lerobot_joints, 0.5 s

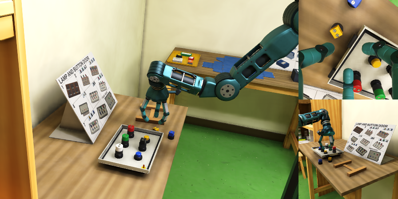R joints -16 31 73 -41 -106 -91, 537 64 100, 0 1 -100, -12 99 1, 50, tips 0 -33 152, 29 17 152, -28 16 152. Torso joints 795. Base. Camera 210 1138 696, 29 -86 -42, -93 -36 9
{"j1.pos": -16.3, "j2.pos": 30.7, "j3.pos": 73.0, "j4.pos": -40.6, "j5.pos": -106.3, "j6.pos": -91.3, "grip.pos": 34, "thumb_x.pos": 0.0, "thumb_y.pos": -33.4, "thumb_z.pos": 152.5, "index_x.pos": 28.9, "index_y.pos": 16.7, "index_z.pos": 152.2, "middle_x.pos": -28.2, "middle_y.pos": 16.3, "middle_z.pos": 152.4, "t1.pos": 795.0, "forward.pos": 0.0, "left.pos": 0.0, "turn_left.pos": 0.0}

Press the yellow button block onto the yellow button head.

{"j1.pos": -12.9, "j2.pos": 29.5, "j3.pos": 65.7, "j4.pos": -40.4, "j5.pos": -98.4, "j6.pos": -87.8, "grip.pos": 33, "thumb_x.pos": 0.0, "thumb_y.pos": -33.5, "thumb_z.pos": 152.4, "index_x.pos": 29.2, "index_y.pos": 17.0, "index_z.pos": 152.4, "middle_x.pos": -28.2, "middle_y.pos": 16.7, "middle_z.pos": 152.4, "t1.pos": 795.0, "forward.pos": 0.1, "left.pos": 0.0, "turn_left.pos": 0.0}
